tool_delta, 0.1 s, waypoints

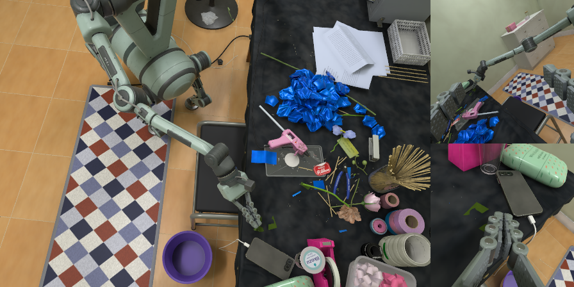R 174 950 128, 51 52 -69, -80 -1 -60, 1. L 227 698 856, -61 7 -79, -74 32 60, 116. Camera 1703, 5 93 37, 100 -5 0

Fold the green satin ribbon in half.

R501508494501501500501 L500500500
